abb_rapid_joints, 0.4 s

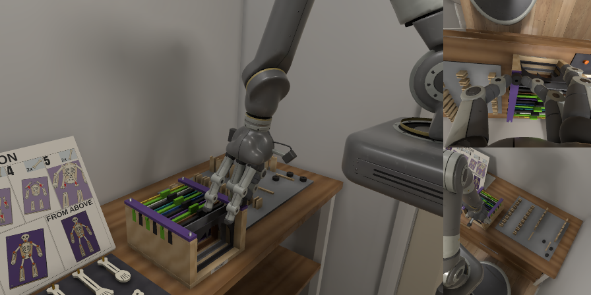R joints -17 26 16 141 -47 12 -31, 372 194 158, 10 6 -99, -21 98 4, 18, tips 0 -23 175, 30 95 176, 0 18 178, -30 95 176. Torso joints 884. Base. Camera -159 740 559, 70 -62 -35, -65 -76 4
MoveAbsJ [-16.7,25.9,16.1,140.7,-47.3,11.8,-30.9], vmax, fine, tool0;
g_MoveTo 17.7;
Set_thumb [0.0,-22.8,175.5];
Set_index [30.3,95.0,176.2];
Set_middle [0.0,18.2,177.5];
Set_ring [-30.3,94.5,176.1];
Set_torso [884.1];
Set_base [0.0,0.0,0.0];

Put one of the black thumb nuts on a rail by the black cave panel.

MoveAbsJ [-34.7,26.1,1.2,138.1,-30.9,15.5,6.5], vmax, fine, tool0;
g_MoveTo 2.6;
Set_thumb [0.0,-8.1,169.4];
Set_index [30.3,94.8,176.3];
Set_middle [0.0,-5.9,166.6];
Set_base [-0.1,0.0,0.0];
